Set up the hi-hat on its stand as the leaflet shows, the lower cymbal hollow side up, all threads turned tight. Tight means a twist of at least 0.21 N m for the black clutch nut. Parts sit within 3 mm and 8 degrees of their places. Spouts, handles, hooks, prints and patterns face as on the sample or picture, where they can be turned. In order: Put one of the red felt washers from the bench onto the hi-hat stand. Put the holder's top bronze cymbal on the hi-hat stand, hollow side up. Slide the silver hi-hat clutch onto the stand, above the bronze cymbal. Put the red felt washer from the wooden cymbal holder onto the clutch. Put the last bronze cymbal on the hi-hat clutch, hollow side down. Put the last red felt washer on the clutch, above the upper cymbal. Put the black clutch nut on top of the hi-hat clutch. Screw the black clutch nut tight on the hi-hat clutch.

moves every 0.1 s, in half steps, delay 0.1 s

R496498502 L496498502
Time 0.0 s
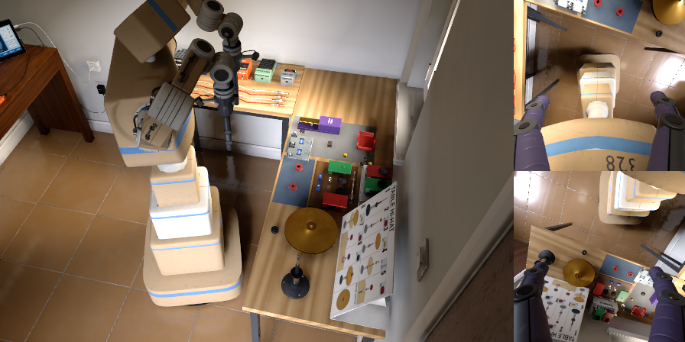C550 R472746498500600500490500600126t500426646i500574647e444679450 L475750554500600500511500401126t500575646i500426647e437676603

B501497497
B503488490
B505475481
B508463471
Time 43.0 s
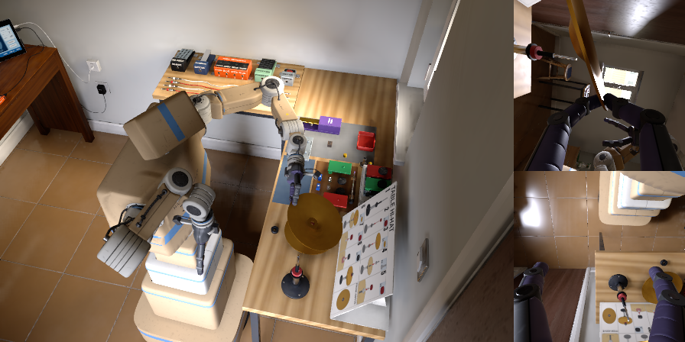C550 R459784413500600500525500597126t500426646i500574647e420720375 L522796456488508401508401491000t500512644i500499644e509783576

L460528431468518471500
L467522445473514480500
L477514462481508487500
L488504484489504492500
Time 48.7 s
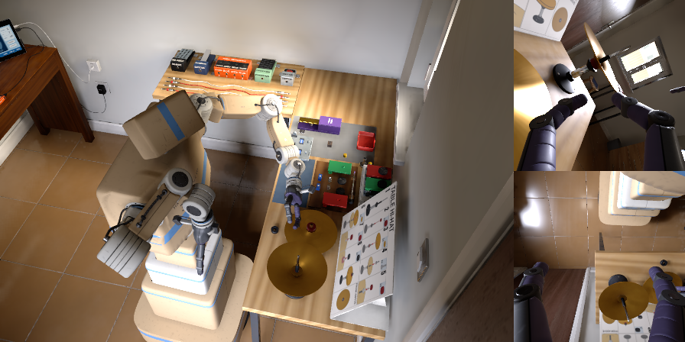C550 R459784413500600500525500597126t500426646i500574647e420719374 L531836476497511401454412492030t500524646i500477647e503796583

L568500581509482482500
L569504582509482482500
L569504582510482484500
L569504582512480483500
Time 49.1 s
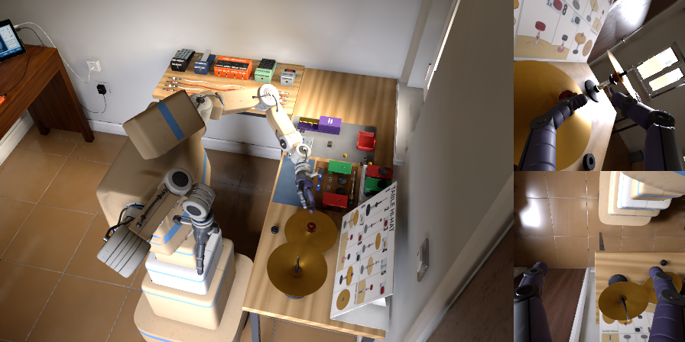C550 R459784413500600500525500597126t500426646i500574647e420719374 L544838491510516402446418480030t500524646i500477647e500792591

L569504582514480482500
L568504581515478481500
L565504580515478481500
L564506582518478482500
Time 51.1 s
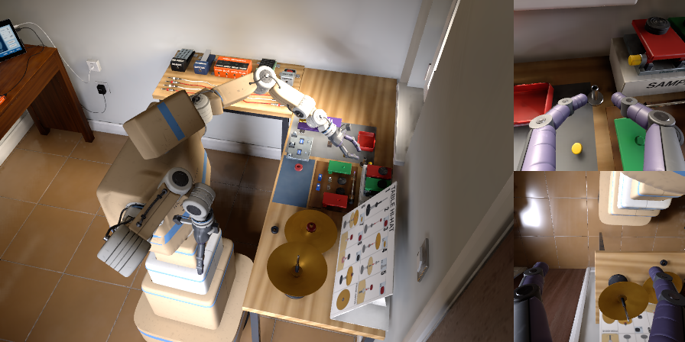C550 R459784414500600500525500597126t500426646i500574647e420719374 L598849566575562477471499404030t500524646i500477647e499777597

hold
hold
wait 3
L497498495
hold
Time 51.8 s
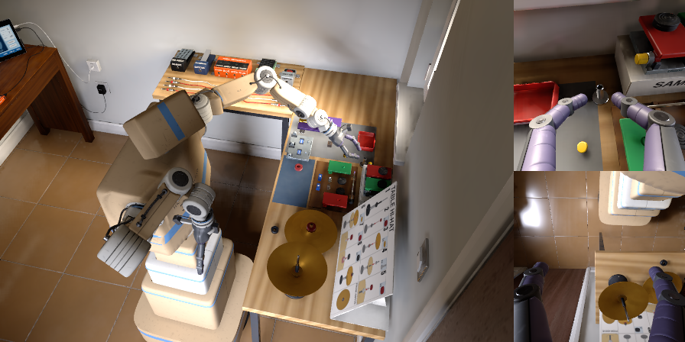C550 R459784414500600500525500597126t500426646i500574647e420719374 L599849566575562478472500404030t500524646i500477647e499776596

hold
hold
L508510494
L520526490
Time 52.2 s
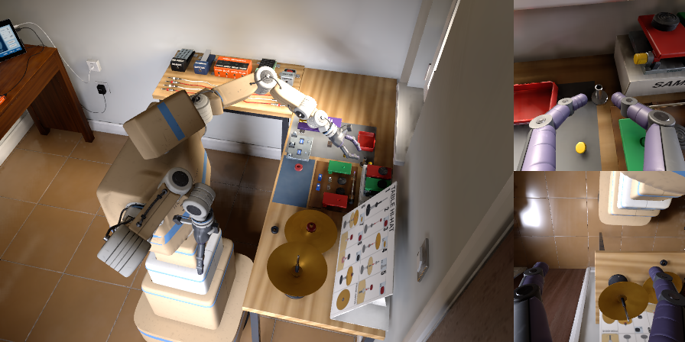C550 R459784414500600500525500597126t500426646i500574647e420719374 L599849566575562478472500404030t500524646i500477647e500777595

L524532491
L525530492
L519524493
L513516494
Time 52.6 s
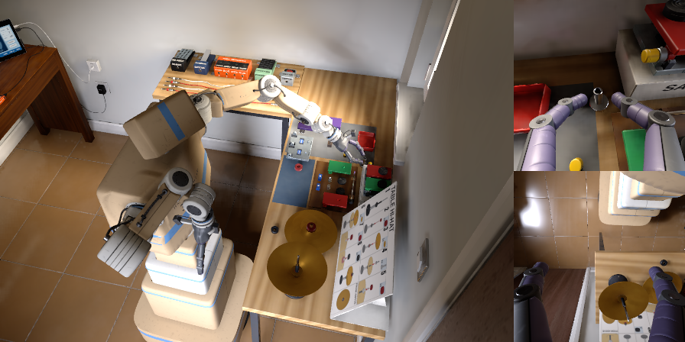C550 R459784414500600500525500597126t500426646i500574647e420719374 L605857564575562478471500404030t500524646i500477647e504784587

L505506497500498500500
hold
hold
Lt500495500i500505500
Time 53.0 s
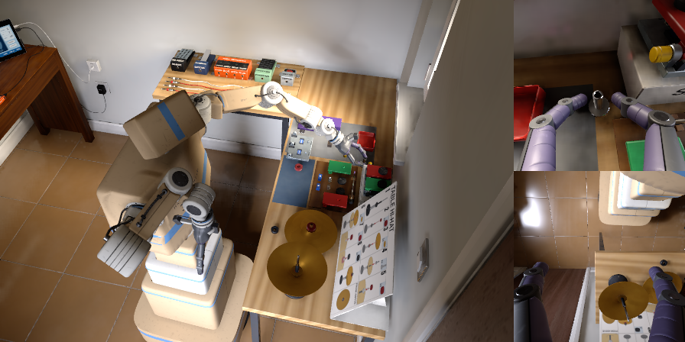C550 R459784414500600500525500597126t500426646i500574647e420719374 L606859563575562478472500404030t500524646i500477647e505785585

hold
Lt500495500i500505500
Lt500495500i500505500
Lt500495500i500505500
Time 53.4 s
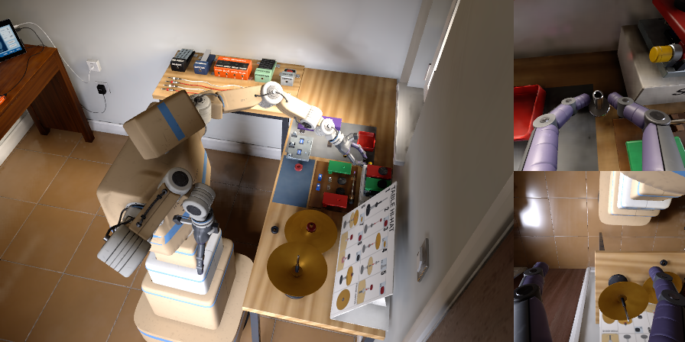C550 R459784414500600500525500597126t500426646i500574647e420719374 L606859563575562478472500404019t500518646i500482647e505785585

Lt500495500i500505500
Lt500495500i500505500
Lt500495500i500505500
Lt500499500i500502500
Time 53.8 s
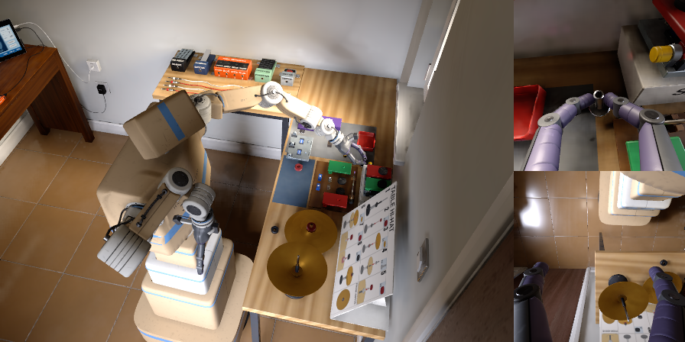C550 R459784414500600500525500597126t500426646i500574647e420719374 L606859563575562478472500404010t500513646i500486647e505785585

Lt500497498i500506497
Li500507497
Lt500494498i500508497
hold
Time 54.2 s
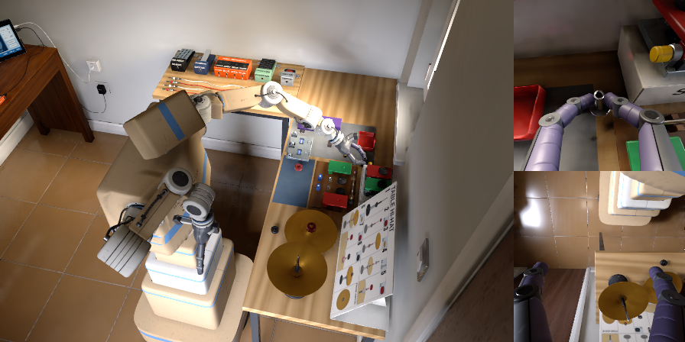C550 R459784414500600500525500597126t500426646i500574647e420719374 L606859563575562478472500404008t500513646i500488646e505785585

hold
L497496499
L497494499
L495476498
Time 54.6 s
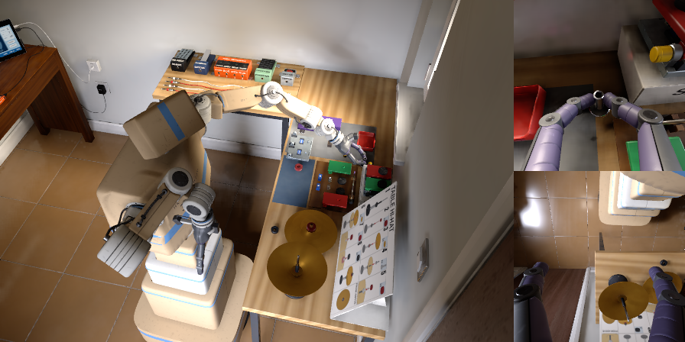C550 R459784414500600500525500597126t500426646i500574647e420719374 L606859563575562478472500404008t500512646i500488647e505785585

L493454495
L485432487500504500500
L474416479500506500500
L464408466500508500500
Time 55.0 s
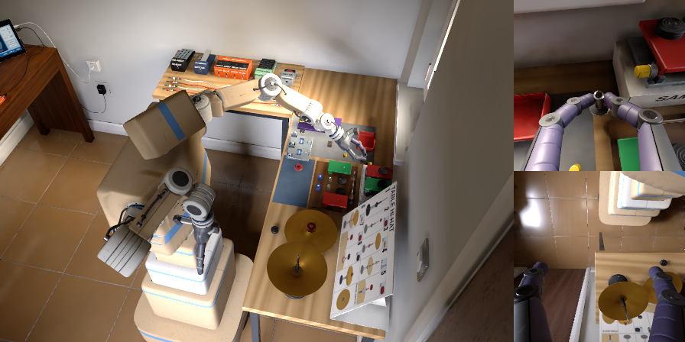C550 R459784414500600500525500597126t500426646i500574647e420719374 L602844560575562476470500405008t500512646i500488647e502776591

L458408454500508500500
L454416442500510500500
L453424429501512502500
L450432420501512502500
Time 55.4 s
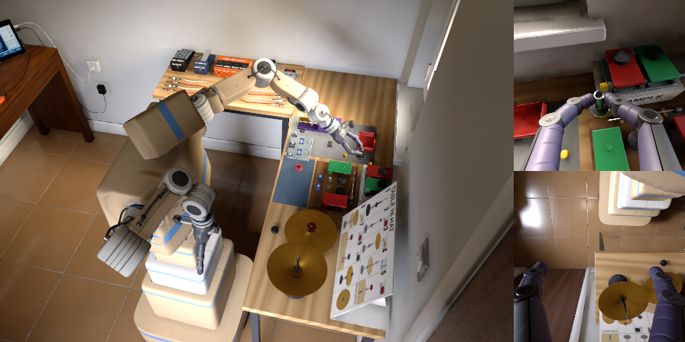C550 R459784414500600500525500597126t500426646i500574647e420719374 L593827547573562471463500407008t500512646i500488647e498765597

L449438416500510500500e499458489
L448446414500512500500
L448452410499512503500
L449460412499512503500
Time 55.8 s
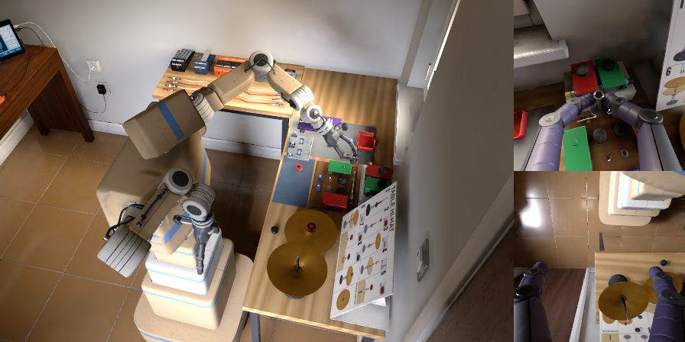C550 R459784414500600500526500597126t500426646i500574647e420719374 L583818531570562466456500410008t500512646i500488647e498757594

L450462409500512500500
L449464407500512500500
L447468403501514502500
L448472405500514500500e514466447
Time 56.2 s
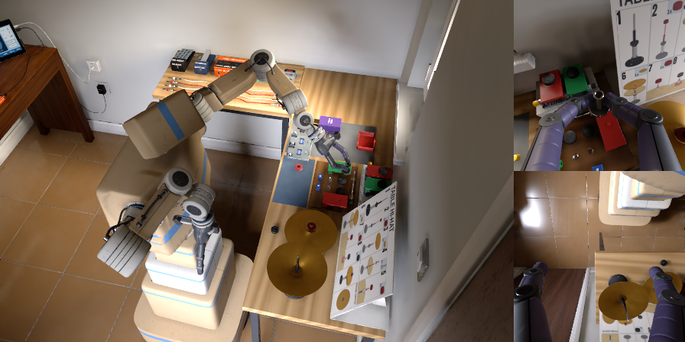C550 R459784413500600500525500597126t500426646i500574647e420719374 L573811512567563460448500414008t500512646i500488647e500752587

L447474403500514500500e514468442
L449476403498514501500e515476439
L450480404499516503500
L448482405501516502500
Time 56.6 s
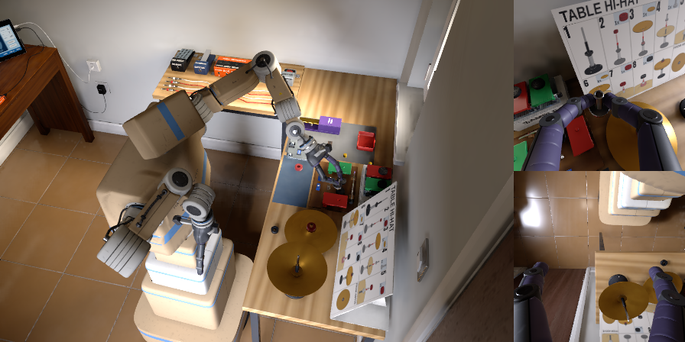C550 R459784413500600500525500597126t500426646i500574647e420719374 L562807491562563453440499420008t500512646i500488647e503746574

L448482405500516500500
L449484403498516501500
L450486404500518500500
L448488405500520500500
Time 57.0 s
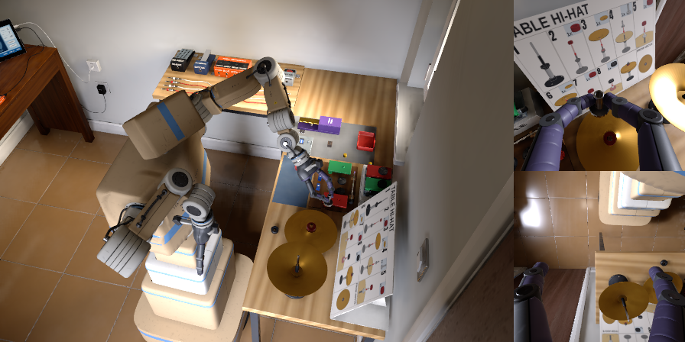C550 R459784413500600500525500597126t500426646i500574647e420719374 L551804470555563446430500428008t500512646i500488647e504743560

L448488405498520501500e497492428
L448490405498520501500
L447490403500522500500
L447492408500524500500
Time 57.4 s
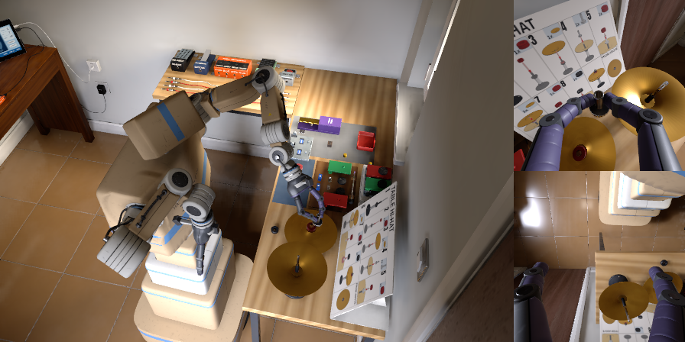C550 R459784413500600500525500597126t500426646i500574647e420719375 L540803449546564438421499439008t500512646i500488647e503741545

L448494410500528500500
L450494415498530501500
L454496422498530501500
L463498442500526500500
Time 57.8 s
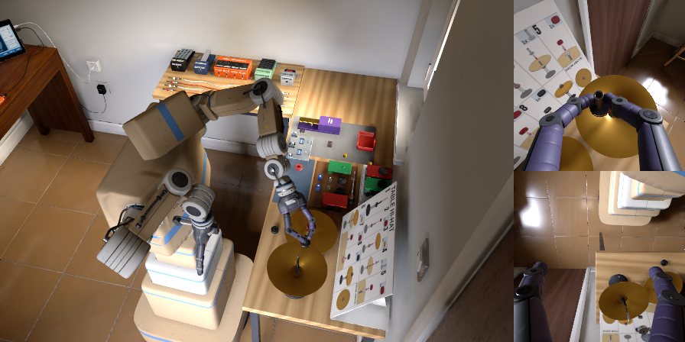C550 R459784413500600500525500597126t500426646i500574647e420719375 L530802430532564430410499457008t500512646i500488647e502744533

L473496462500518500500
L486496485
L494496496498504501500
hold
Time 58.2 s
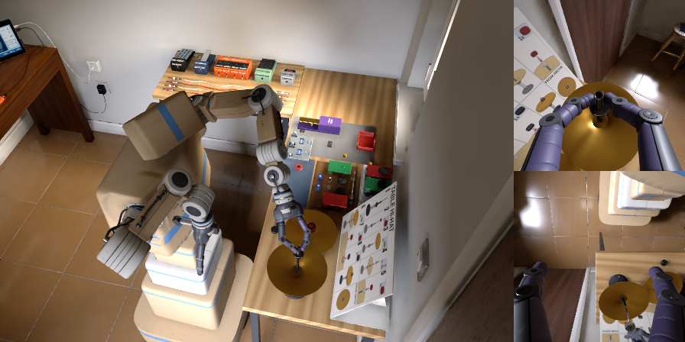C550 R459784413500600500525500597126t500426646i500574647e420719375 L526802424526564428406499465008t500512646i500488647e501745529

hold
hold
hold
L500498504
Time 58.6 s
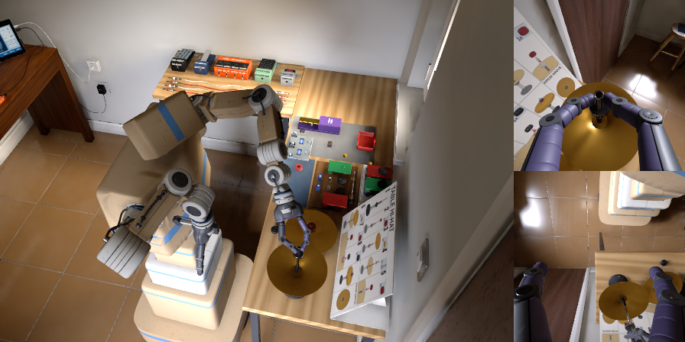C550 R459784413500600500525500597126t500426646i500574647e420719375 L526802424526564428406498465008t500512646i500488647e501745529

L500498509
hold
hold
hold
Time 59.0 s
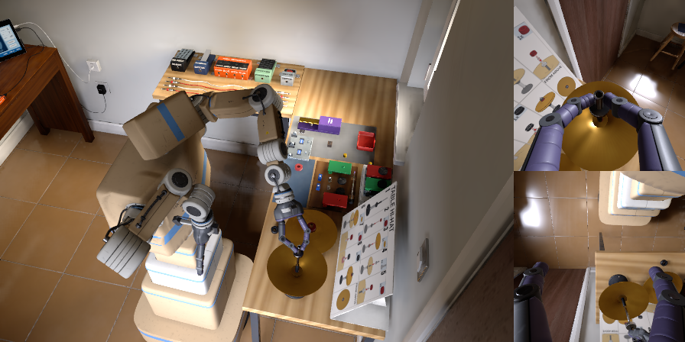C550 R459784413500600500525500597126t500426646i500574647e420719375 L526803425526564428406498465008t500512646i500488647e501745530

hold
L499502503
L499506503
L499508503
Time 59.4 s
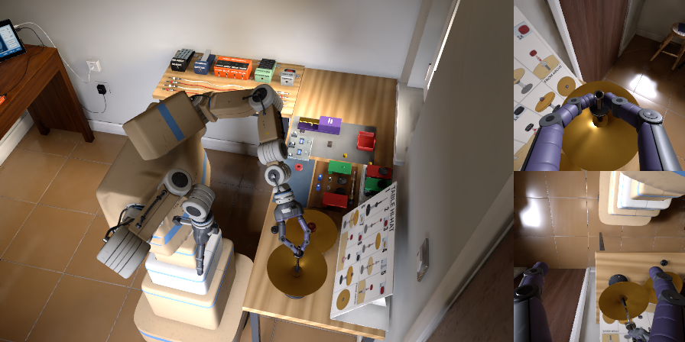C550 R459784413500600500525500597126t500426646i500574647e420719375 L526804425526564428406498465008t500512646i500488647e502746530

L497508504
L497510504502500499500
L499510503
L499508503
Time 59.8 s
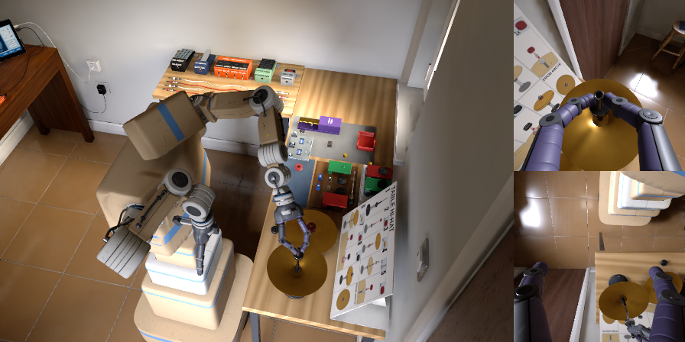C550 R459784413500600500525500597126t500426646i500574647e420719375 L526806425526565428406499465008t500512646i500488647e502747529

L499508503
L497508504
L497508504
L497508504
